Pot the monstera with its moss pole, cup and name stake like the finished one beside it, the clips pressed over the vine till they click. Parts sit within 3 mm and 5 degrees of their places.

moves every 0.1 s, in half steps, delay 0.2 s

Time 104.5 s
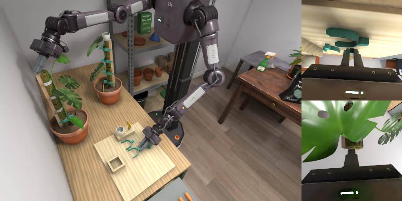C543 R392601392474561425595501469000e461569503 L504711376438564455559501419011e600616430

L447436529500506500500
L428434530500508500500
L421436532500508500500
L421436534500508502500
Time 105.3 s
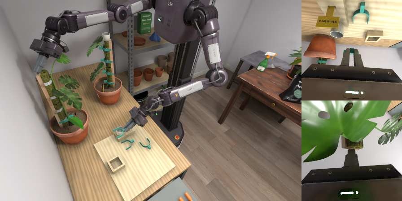C543 R392601392474561425595501469000e461569503 L479684388433563461551501414011e598615427

L417442533498506500500e442512494
L415444533498506500500e438510493
L416444531500506500500
L416444531500506500500
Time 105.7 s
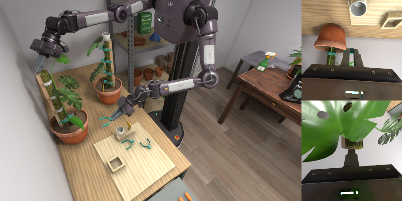C543 R392601392474561425595501469000e461569503 L461671395431563464547500412011e588618426

L416446529500506500500
L415448527500506498500
L413450526500506498500
L417452523500506498500
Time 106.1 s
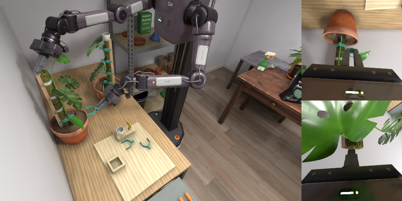C543 R392601392474561425595501469000e461569503 L442659402430563467543500410011e572620426

L433462518
L452474512500502500500
L476486507500502500500
hold
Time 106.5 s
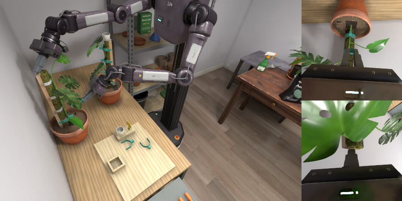C543 R392601392474561425595501469000e461569503 L425650406430564469540500408011e555619428

hold
hold
hold
L498502500
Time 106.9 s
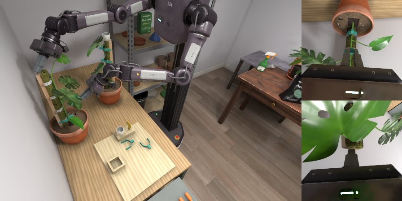C543 R392601392474561425595501469000e461569503 L423648407429564470539500408011e552618428

L489510496
L472524490
L458532485
L454532484
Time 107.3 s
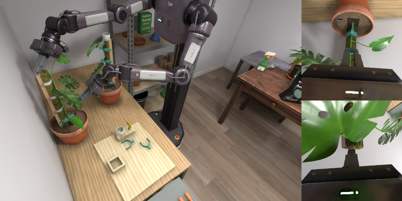C543 R392601392474561425595501469000e461569503 L422650406430564470539500408011e551618428

L460524485
L468514489
L473506490
L475502491
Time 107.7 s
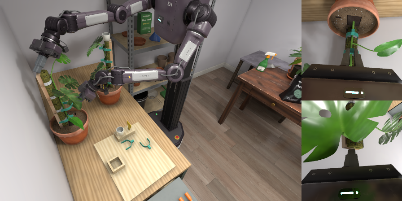C543 R392601392474561425595501469000e461569503 L413656402430564470539500408011e542615430

L477500491
L481500492
L483500492
L483502494
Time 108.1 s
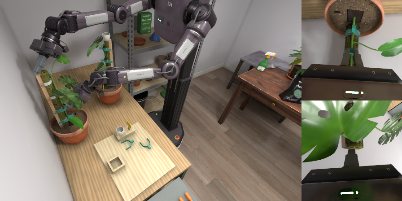C543 R392601392474561425595501469000e461569503 L407657400429564470539500408011e534611431

L483502494
L477504491
L475504491
hold
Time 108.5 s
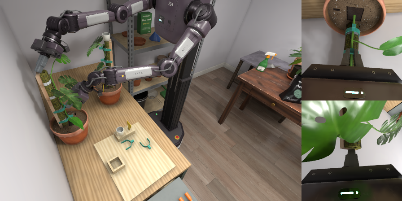C543 R393601392474561425595502469000e461569503 L406656399430565470539500408011e532609431

hold
hold
hold
hold
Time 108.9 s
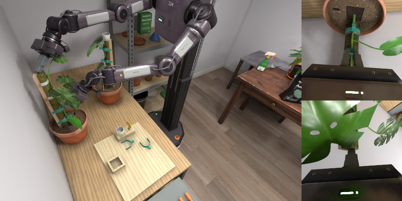C543 R393601392474561425595501469000e461569503 L404656399431566470539500408011e529607431

L495508497
L502508500
L502508500
hold
L498506502
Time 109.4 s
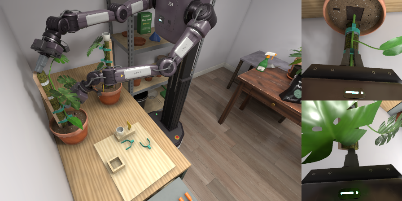C543 R393601392475561425595501469000e461569503 L405656399430565470539500408011e531608431

hold
hold
L500506502
L502506502
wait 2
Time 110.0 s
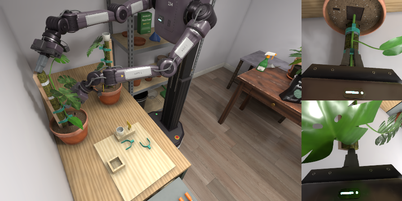C543 R393601392476562425595500469000e461569503 L405656399430564470539500408011e531609431

L500504500500500500518
L498502500
hold
hold
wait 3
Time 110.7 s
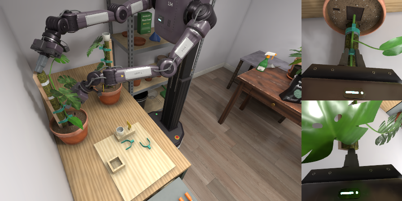C543 R393601392476562425595500469000e461569503 L405656399430565470539500408029e532609431

hold
hold
hold
L496504499
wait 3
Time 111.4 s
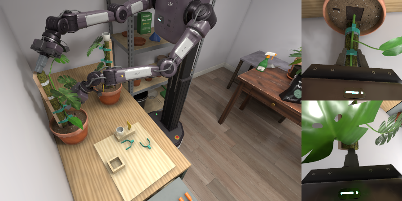C543 R393601392476562425595500469000e461569503 L405656399430564470539500408029e532609431

L521492509
L543482519
L555476522e559528484
L559478521
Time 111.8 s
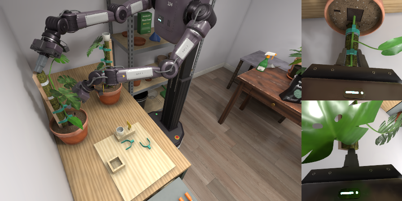C543 R393601392476562425595500469000e461569503 L408655400430565470539500408029e534610431

L566494514500498500500
L572512505
L579528494498496500500
L585540485498494500500
